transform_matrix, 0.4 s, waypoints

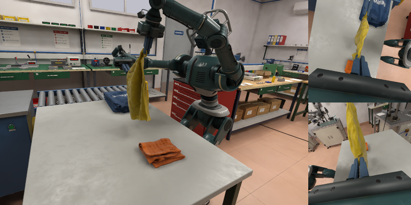R 547 -118 1111, 0 90 -44, 100 0 0, 5. L 546 102 1242, 0 -33 -94, -100 0 0, 3. Base. Camera 931 826 1274, -49 -81 -33, -86 50 6
right matrix: 0.002 1.000 0.003 0.547 0.445 -0.003 0.896 -0.118 0.896 0.000 -0.445 1.111; gripper: 0.005
left matrix: -0.004 -1.000 0.002 0.546 -0.943 0.003 -0.334 0.102 0.334 -0.003 -0.943 1.242; gripper: 0.003
base: 0.000 0.000 0.000

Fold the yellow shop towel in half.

right matrix: 0.005 1.000 -0.003 0.538 0.257 0.002 0.966 -0.088 0.966 -0.006 -0.257 1.072; gripper: 0.000
left matrix: 0.003 -1.000 -0.001 0.537 -0.910 -0.002 -0.416 0.087 0.416 0.002 -0.910 1.262; gripper: 0.000
